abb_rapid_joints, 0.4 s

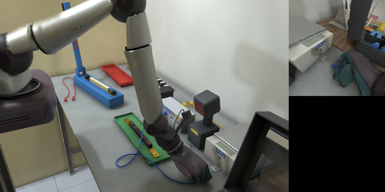R joints 25 68 -6 99 20 -28 38, 538 -284 -4, 38 9 -92, 24 -97 0, 0, tips 17 37 106, 19 54 108, 7 45 63, -10 43 56, -22 42 51. Torso joints 771. Base. Camera 127 -727 583, 38 80 -46, 90 -43 0
MoveAbsJ [24.7,67.5,-6.4,99.2,20.2,-28.3,37.9], vmax, fine, tool0;
g_MoveTo 0.0;
Set_thumb [17.2,36.7,105.6];
Set_index [18.8,54.3,107.7];
Set_middle [6.7,45.0,62.8];
Set_ring [-10.4,43.2,55.7];
Set_little [-21.9,41.6,50.8];
Set_torso [770.7];
Set_base [0.0,0.0,0.0];

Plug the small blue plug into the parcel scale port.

MoveAbsJ [24.1,66.8,-7.0,99.5,21.4,-27.2,37.4], vmax, fine, tool0;
g_MoveTo 2.8;
Set_thumb [17.1,32.3,105.5];
Set_index [17.8,58.3,107.7];
Set_middle [6.7,44.3,63.3];
Set_ring [-10.2,42.6,55.8];
Set_little [-21.5,41.5,50.8];
